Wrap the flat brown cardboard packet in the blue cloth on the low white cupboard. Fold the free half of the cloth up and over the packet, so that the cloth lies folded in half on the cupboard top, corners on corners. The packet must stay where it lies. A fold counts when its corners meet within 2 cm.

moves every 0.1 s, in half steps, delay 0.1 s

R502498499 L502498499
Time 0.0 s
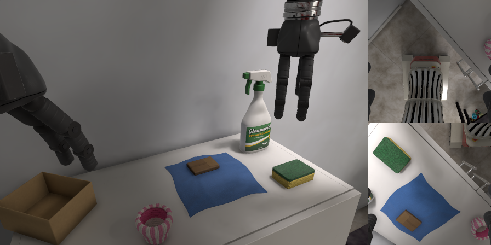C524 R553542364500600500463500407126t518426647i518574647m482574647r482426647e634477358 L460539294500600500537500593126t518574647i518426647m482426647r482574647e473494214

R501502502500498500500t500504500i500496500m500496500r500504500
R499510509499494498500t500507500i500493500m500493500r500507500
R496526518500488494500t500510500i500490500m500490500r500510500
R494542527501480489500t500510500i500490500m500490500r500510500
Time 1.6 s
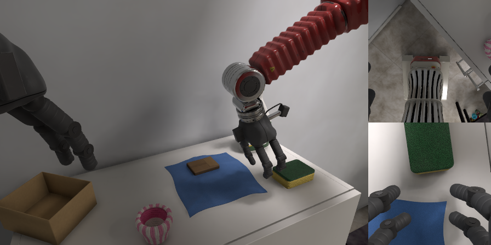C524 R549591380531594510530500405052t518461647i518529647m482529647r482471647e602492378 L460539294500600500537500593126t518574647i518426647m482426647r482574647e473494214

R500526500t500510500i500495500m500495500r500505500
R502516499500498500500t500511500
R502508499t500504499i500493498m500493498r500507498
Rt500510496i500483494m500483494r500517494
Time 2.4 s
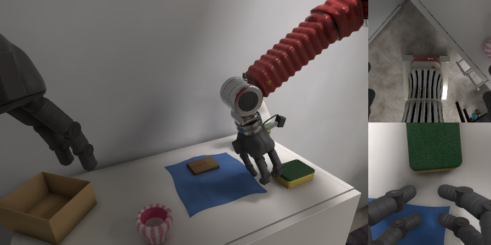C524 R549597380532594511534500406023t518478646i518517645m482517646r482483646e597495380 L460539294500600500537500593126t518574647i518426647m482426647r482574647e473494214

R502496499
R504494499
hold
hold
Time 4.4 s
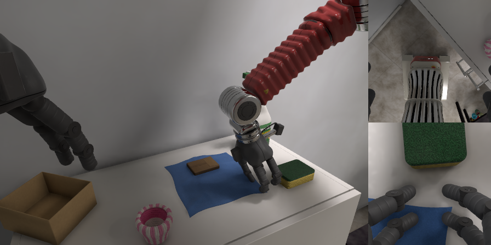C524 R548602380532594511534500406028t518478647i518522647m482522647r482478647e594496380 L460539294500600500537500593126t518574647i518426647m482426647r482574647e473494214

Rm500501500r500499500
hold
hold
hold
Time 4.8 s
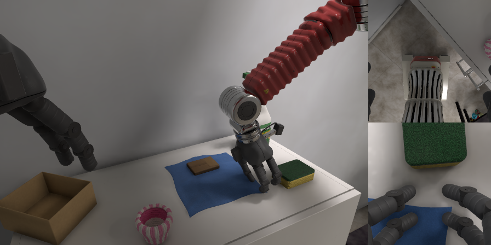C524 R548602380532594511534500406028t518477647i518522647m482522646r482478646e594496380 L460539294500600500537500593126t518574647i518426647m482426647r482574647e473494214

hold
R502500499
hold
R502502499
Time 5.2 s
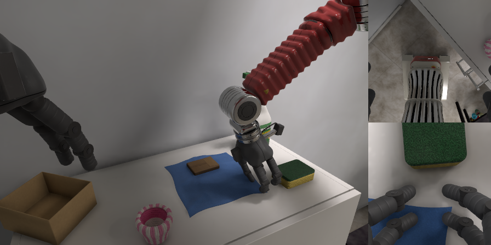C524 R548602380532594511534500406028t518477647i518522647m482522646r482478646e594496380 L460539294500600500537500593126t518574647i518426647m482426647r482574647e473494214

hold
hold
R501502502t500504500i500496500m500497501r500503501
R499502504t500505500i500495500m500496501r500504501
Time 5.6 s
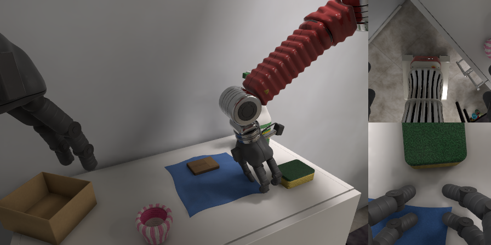C524 R548602380532594512534500406028t518477647i518522647m482522646r482478646e594496380 L460539294500600500537500593126t518574647i518426647m482426647r482574647e473494214

R498502507t500505500i500495500r500504500
R499502509t500505500i500495500m500494500r500505500
R499502509t500505500i500495500m500494500r500505500
R499502509t500505500i500495500m500494500r500505500
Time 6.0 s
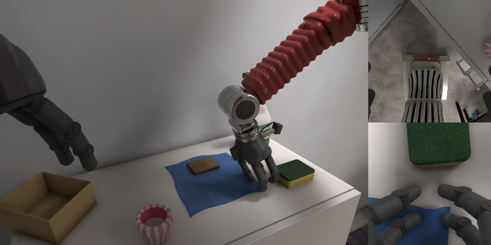C524 R548602381532594511534499406016t518484647i518516647m482520647r482482647e594497381 L460539294500600500537500593126t518574647i518426647m482426647r482574647e473494214

R499502509t500505500i500494500m500494500r500505500
R499502509t500505500i500494500m500494500r500505500
R501502508t500505500i500494500m500494500r500505500
R500502506t500505500i500494500m500494500r500505500
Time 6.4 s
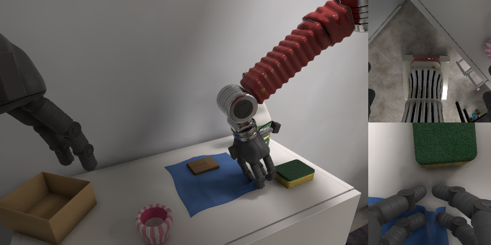C524 R547602382532594511534499406003t518490647i518510647m482515647r482488647e594497381 L460539294500600500537500593126t518574647i518426647m482426647r482574647e473494214

R501502504502500499500t500505500i500494500m500494500r500505500
Rt500505500i500494500m500494500r500505500
Rt500506499i500493499m500495500r500505500
Rt500506499m500494500r500505500
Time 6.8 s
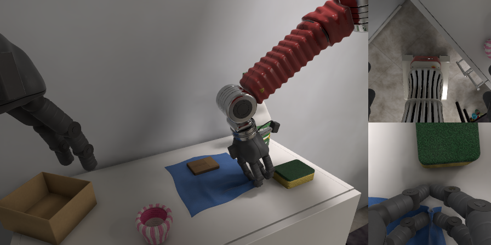C524 R547602383532594511534500406000t518494648i518507648m482510647r482492647e593497381 L460539294500600500537500593126t518574647i518426647m482426647r482574647e473494214

Rr500506500
Rm500493499r500507499
R503504501t500505498i500492497m500495498r500505498
R503494503500498500500t500509496i500487494m500489495r500510495
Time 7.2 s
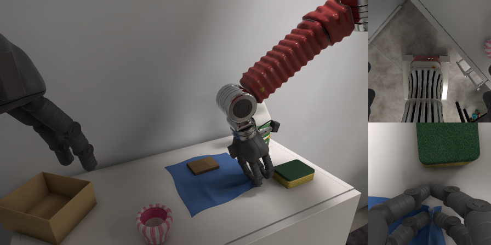C524 R547602383532594512534500406000t518495648i518507649m482510648r482493648e593497381 L460539294500600500537500593126t518574647i518426647m482426647r482574647e473494214

R503480508502496499500t500511495i500484493m500487494r500512494
R496462520504494501500
R489450535507490502500
R482456552507486502500i500485493
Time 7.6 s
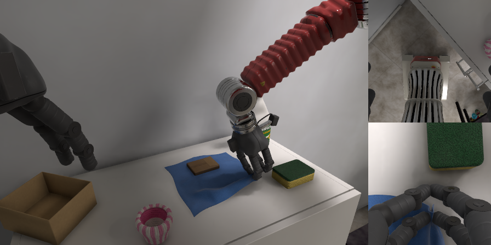C524 R547598385531594514537501407000t518495648i518506649m482509648r482493648e595495380 L460539294500600500537500593126t518574647i518426647m482426647r482574647e473494214

R479468564508482504500
R476488569508482504500
R478506566509482503500
R479522564509482503500
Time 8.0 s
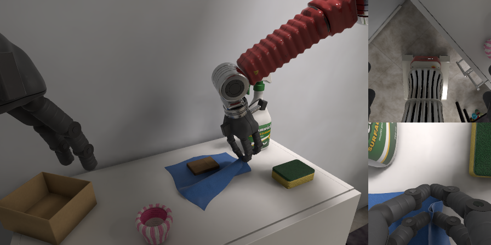C524 R541592399527594522548507413000t518496648i518506649m482509648r482493648e596494379 L460539294500600500537500593126t518574647i518426647m482426647r482574647e473494214

R478532562508484504500
R485532545504490505500
R490524528503494503500
R497514511
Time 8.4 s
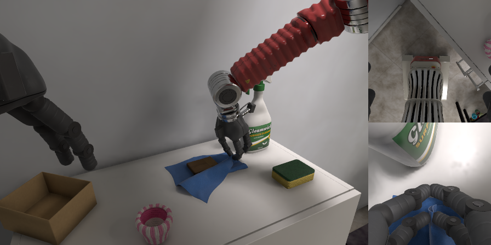C524 R537599411522593529556512418000t518496648i518506649m482509648r482493648e591497381 L460539294500600500537500593126t518574647i518426647m482426647r482574647e473494214

R499504504
hold
hold
hold
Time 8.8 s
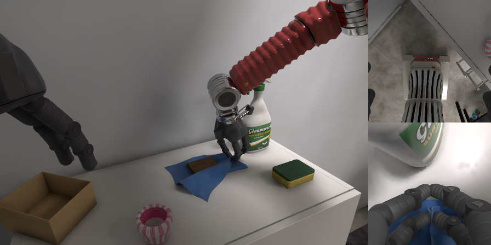C524 R537600412522593530557513419000t518496648i518506649m482509648r482493648e590498381 L460539294500600500537500593126t518574647i518426647m482426647r482574647e473494214

hold
hold
hold
hold
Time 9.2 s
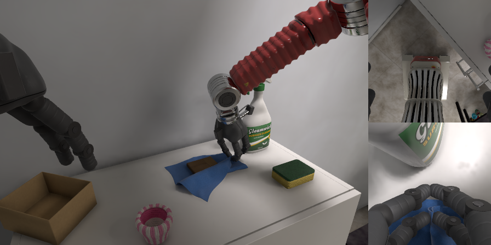C524 R537600412522593530557513419000t518496648i518506649m482509648r482493648e590498381 L460539294500600500537500593126t518574647i518426647m482426647r482574647e473494214

hold
hold
hold
hold
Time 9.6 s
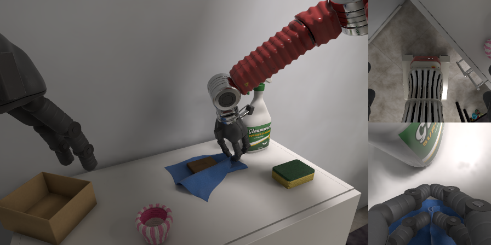C524 R537600412522593530557513419000t518496648i518506649m482509648r482493648e590498381 L460539294500600500537500593126t518574647i518426647m482426647r482574647e473494214

hold
hold
Rt500509496m500488495
Rt500502497i500494495m500495496r500505496
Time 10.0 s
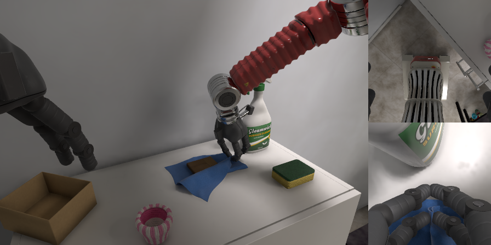C524 R537600412522593530557513419000t518496648i518506649m482509648r482493648e590498381 L460539294500600500537500593126t518574647i518426647m482426647r482574647e473494214

Rt500490498i500507497m500505498r500493498
Rt500486498i500515498m500512499r500486499
Rt500485500i500515500m500513500r500484500
Rr500489500
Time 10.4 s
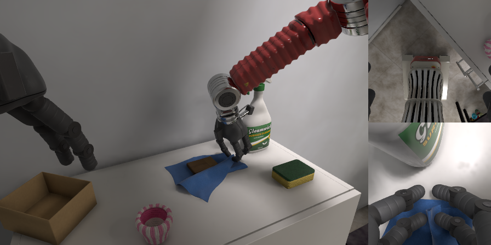C524 R537600412522593530557513419013t518485646i518514646m482516646r482486646e590498381 L460539294500600500537500593126t518574647i518426647m482426647r482574647e473494214

Rm500504500r500495500
Ri500502500
R501492497
R501474496500504500500
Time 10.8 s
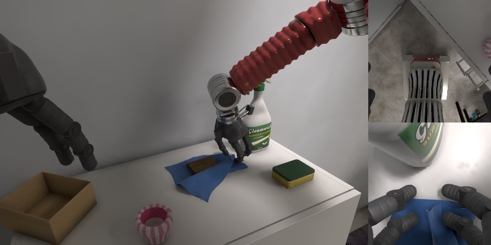C524 R537600412522593530557513419027t518478647i518522647m482522646r482478646e590498381 L460539294500600500537500593126t518574647i518426647m482426647r482574647e473494214

R496454489498510501500
R489446474496524501500
R484450459496538501500
R475460443495552504500
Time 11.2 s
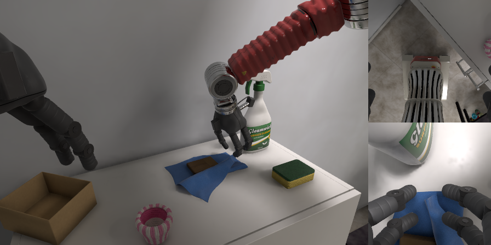C524 R535592408524594525546512412028t518478647i518522647m482522646r482478646e591495380 L460539294500600500537500593126t518574647i518426647m482426647r482574647e473494214

R472470434493562504500
R470482430491564505500
R472490434492560507500
R472498435494560506500
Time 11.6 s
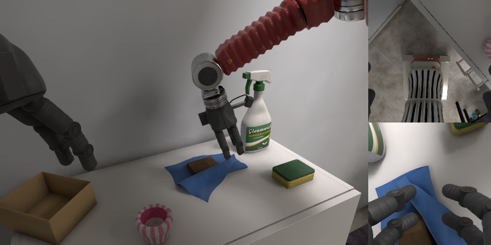C524 R529587394529595509505508400028t518478647i518522647m482522646r482478646e584491377 L460539294500600500537500593126t518574647i518426647m482426647r482574647e473494214

R472500435496560508500
R470504434496560508500e487500498
R470508434496560508500
R470514434497560509500
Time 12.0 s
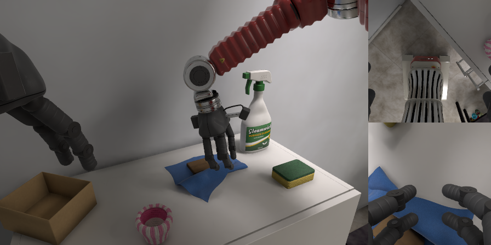C524 R523588380525597495462505408028t518478647i518522647m482522646r482478646e580490376 L460539294500600500537500593126t518574647i518426647m482426647r482574647e473494214

R471518438497556509500
R479514454498540507500
R489510472499524504500
R496504487499512503500
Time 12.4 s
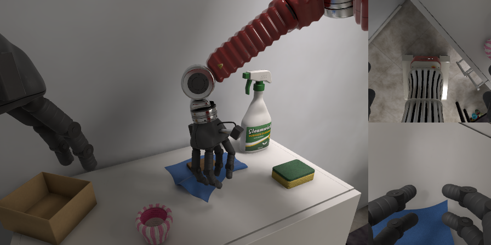C524 R517592369516598486433501426028t518478647i518522647m482522646r482478646e577489375 L460539294500600500537500593126t518574647i518426647m482426647r482574647e473494214

hold
hold
R503498501
R499506504
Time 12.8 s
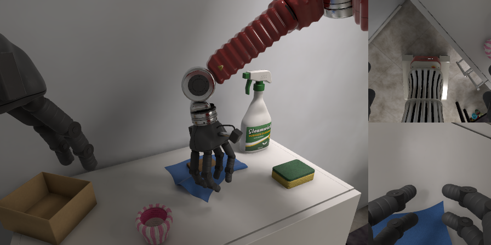C524 R517592368515598485430500428028t518478647i518522647m482522646r482478646e576489375 L460539294500600500537500593126t518574647i518426647m482426647r482574647e473494214

R497516509
R494530513
R494538513
R496538508
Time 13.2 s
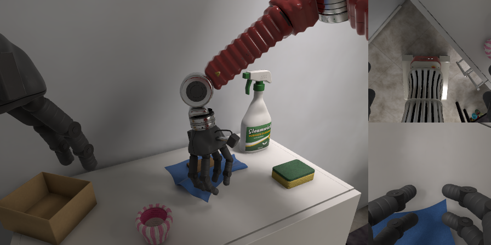C524 R515597370515598485431500428028t518478647i518522647m482522646r482478646e574491376 L460539294500600500537500593126t518574647i518426647m482426647r482574647e473494214

R499530504
R501520502
R502510499
R502504499
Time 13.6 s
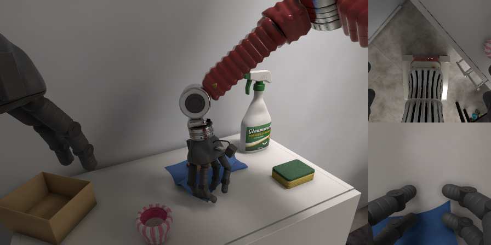C524 R515603371515598485431500428028t518478647i518522647m482522646r482478646e571495376 L460539294500600500537500593126t518574647i518426647m482426647r482574647e473494214

hold
Rm500501501
hold
Rt500503500i500498500m500500501r500501501
Rt500506500i500495500m500496501r500504501
R505504503i500495500
R505504503t500506500i500495500m500496500r500505500
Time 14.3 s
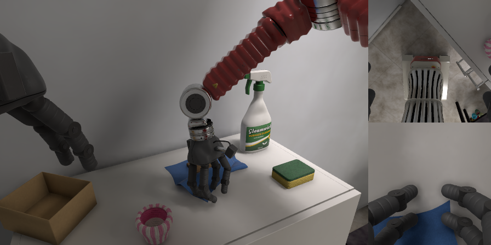C524 R515603371515598486431500428023t518481647i518520647m482521646r482478647e571495376 L460539294500600500537500593126t518574647i518426647m482426647r482574647e473494214

R505504503t500506500i500494500m500495500r500506500
R505504503t500506500i500495500m500495500
R505504503500500500500t500506500i500494500r500505500
R505502503t500506500i500494500m500496501r500505500
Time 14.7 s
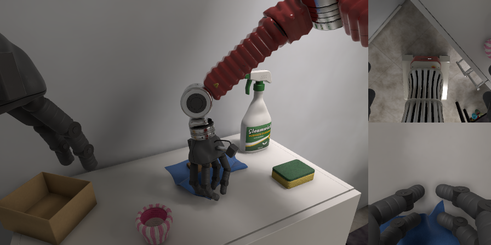C524 R516603372515598486431500428010t518488647i518514647m482515646r482482647e571494376 L460539294500600500537500593126t518574647i518426647m482426647r482574647e473494214

Rt500506500i500494500m500496501r500505500
Rt500506499i500494499m500496500r500505500
R504504501t500506499i500494499m500496500r500505500
Ri500494499m500496500r500505500
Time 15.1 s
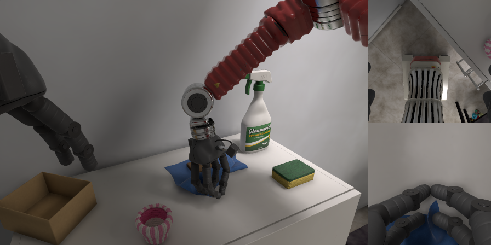C524 R516603372515598486431500428000t518495647i518508647m482510646r482487646e572494376 L460539294500600500537500593126t518574647i518426647m482426647r482574647e473494214

Ri500493499
Rt500504499i500492499m500496501r500505500
Rm500496500
Rm500495500r500505500
Rm500499500r500507500
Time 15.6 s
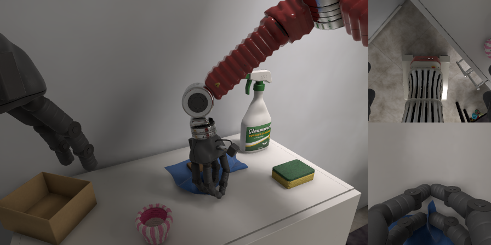C524 R516603372514598487431500428000t518495648i518507649m482506647r482489647e572494376 L460539294500600500537500593126t518574647i518426647m482426647r482574647e473494214

Rr500507499
R502500499499496498500t500507497i500490495m500494497r500506497
R502492499502488499500t500510495i500485493m500489495r500510495
R499478504509474503500r500510495
R497462509517460507500
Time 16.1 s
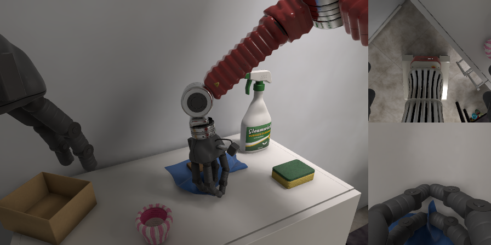C524 R516602373515598489435502424000t518495648i518506649m482506647r482490647e572494376 L460539294500600500537500593126t518574647i518426647m482426647r482574647e473494214

R494456515517448507500
R492462521512438504500
R490468527509434501500
R487472530508432499500
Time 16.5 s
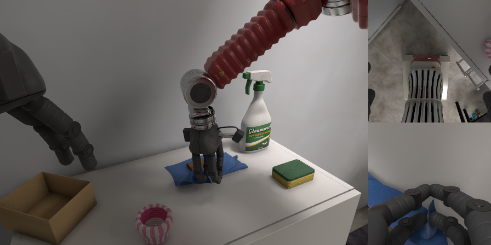C524 R514594377512599505469508405000t518496648i518506649m482506647r482490647e574488374 L460539294500600500537500593126t518574647i518426647m482426647r482574647e473494214

R485476532506430500500e513506506
R484478535504430501500e516512510
R483482537504428501500e518514511
R481486538504428501500
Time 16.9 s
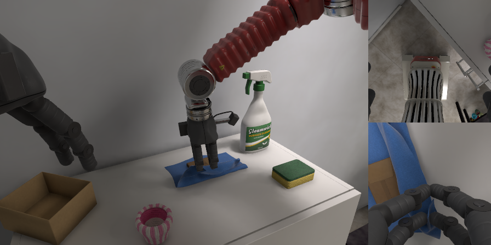C524 R510590384507599514519512403000t518496648i518506649m482506647r482490647e576489375 L460539294500600500537500593126t518574647i518426647m482426647r482574647e473494214

R482492535502430499500
R482496535502428499500
R482498535503428497500
R479500532506430492500
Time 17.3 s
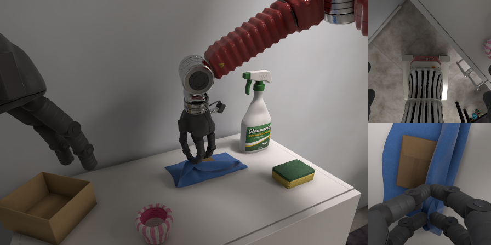C524 R506589392499599517565514425000t518496648i518506649m482506647r482490647e579492377 L460539294500600500537500593126t518574647i518426647m482426647r482574647e473494214

R478504530509430489500
R478508530511430488500
R480508528515432489500
R479510526518434490500
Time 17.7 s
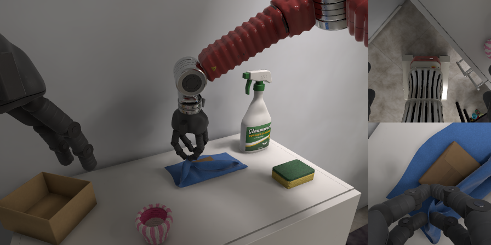C524 R501590399497597522594510467000t518496648i518506649m482506647r482490647e576495378 L460539294500600500537500593126t518574647i518426647m482426647r482574647e473494214

R479514526522436491500
R480520528522440491500
R480522523523448492500e484512501
R485522518522460495500
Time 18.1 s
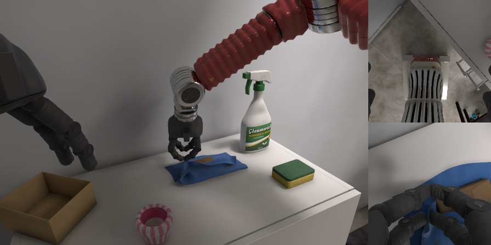C524 R496594405492593535599504512000t518496648i518506649m482506647r482490647e572496377 L460539294500600500537500593126t518574647i518426647m482426647r482574647e473494214

R491520511516472499500
R494514508512484498500
R497506505506492500500
hold
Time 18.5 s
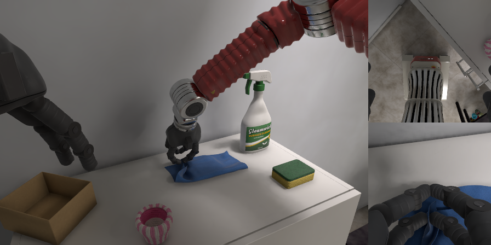C524 R494598408487590542596500530000t518496648i518506649m482506647r482490647e569498377 L460539294500600500537500593126t518574647i518426647m482426647r482574647e473494214

hold
hold
hold
hold
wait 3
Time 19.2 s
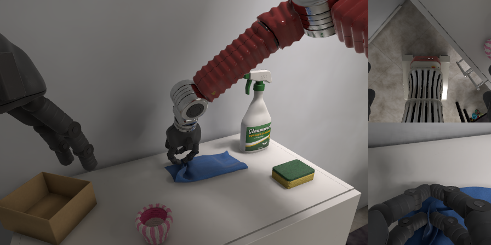C524 R494598408486589543595500531000t518496648i518506649m482506647r482490647e569498377 L460539294500600500537500593126t518574647i518426647m482426647r482574647e473494214

hold
hold
hold
hold
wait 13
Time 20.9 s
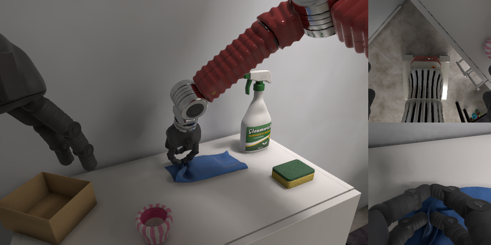C524 R494598408486589543595500531000t518496648i518506649m482506647r482490647e569498377 L460539294500600500537500593126t518574647i518426647m482426647r482574647e473494214

hold
hold
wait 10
Rt500504497i500492496m500495497r500506497
Rt500495498i500502497m500503498r500499498
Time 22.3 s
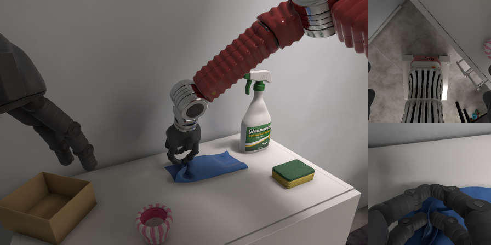C524 R494598408486589543595500531000t518496648i518506649m482506647r482490647e569498377 L460539294500600500537500593126t518574647i518426647m482426647r482574647e473494214

Rt500490499i500508498m500508499r500495499
Rm500509500
Ri500507500
hold
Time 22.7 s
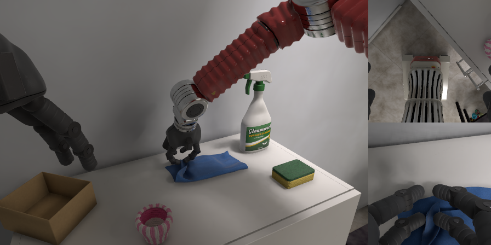C524 R494598408486589543595500531010t518486647i518513646m482513646r482486646e569498377 L460539294500600500537500593126t518574647i518426647m482426647r482574647e473494214

hold
R502494499
R502484499501498502500
R503474503500496506500
R508470506499494515500
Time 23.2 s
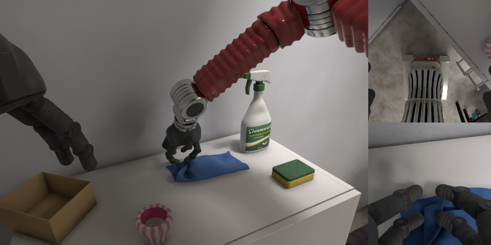C524 R494598408486589543595500531013t518485647i518515646m482515646r482485646e570497377 L460539294500600500537500593126t518574647i518426647m482426647r482574647e473494214

R513474508495490523500
R516480511495484529500
R517486513495482531500
R519494513494482532500
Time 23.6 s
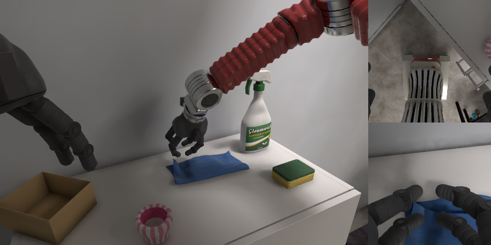C524 R495592410470587539591515538013t518485647i518515646m482515646r482485646e583498381 L460539294500600500537500593126t518574647i518426647m482426647r482574647e473494214

R516500511495484529500
R513504506497488522500
R508502504498492513500
R504498501498496507500
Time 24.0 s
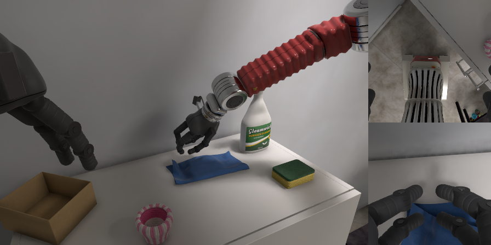C524 R498593412449580531582534547013t518485647i518515646m482515646r482485646e601508384 L460539294500600500537500593126t518574647i518426647m482426647r482574647e473494214

hold
R502498499
hold
hold
